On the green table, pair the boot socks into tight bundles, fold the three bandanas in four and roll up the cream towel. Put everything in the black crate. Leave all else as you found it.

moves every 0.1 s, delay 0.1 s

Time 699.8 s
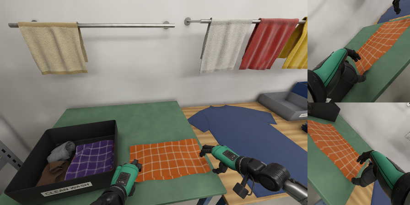C533 R560624327485595526451470582061t515509624i524585625m507585626r490540566l479539560e617571220 L484624308506595530478530407060t515491625i523415626m507415625r490460566l479461559e397589234 E491531

R485480527493486495500 L510481506492514502500
R486485522494488496500e510465554 L510485505493512502500
R490488518495490497500e502478540 L509489505494511502500
R490491517496490496500e494506527 L511492505495511502500
R485494519497487496500e484534524 L514494506496514502500
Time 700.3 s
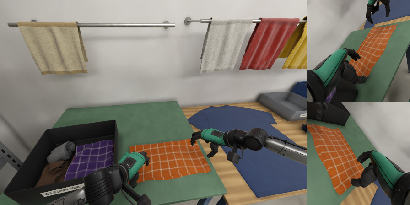C533 R554617338488599512432483572066t515506624i524587625m507588625r490540566l479539560e625555248 L489617310507598516457517411066t515493625i523413626m507413625r490460566l479461559e396584246 E491531

R477497521497484496500 L517497508496516503500
R473498521498483497500 L519498510496517503500
R472498521498483496500 L521500511496517503500
R472500519498483496500 L522501511496518502500
R472500517499482497500 L523501511497518502500
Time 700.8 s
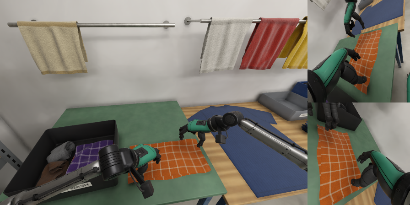C533 R542616347493600504414492550066t515506624i524587625m507588625r490540566l479539560e613572263 L498616314505600507433509426066t515493625i523413626m507413625r490460566l479461559e401581257 E491531

R472501515499483497500 L523501511498518502500
R472502515499483497500 L524502511498518502500
R473503515500483497500 L523503511498517502500
R473504514500483498500 L523503511499517502500
R474505512500483498500 L523504510499518502500
